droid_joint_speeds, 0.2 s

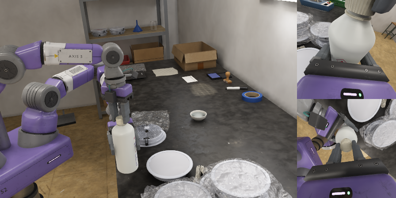R joints -53 59 -8 56 -7 81 132, 413 220 264, 0 0 -100, 99 13 0, 35. L joints -82 -62 -107 135 18 4 63, 423 213 152, 72 -63 -30, -66 -75 0, 80. Torso joints 214. Camera 1027 -397 699, -57 72 -40, 80 59 -8

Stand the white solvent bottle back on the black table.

[-0.04, 0.01, -0.08, 0.00, 0.05, 0.00, 0.31, 0.73, -0.01, 0.00, 0.00, 0.00, 0.00, 0.00, 0.00, 0.22, 0.000]
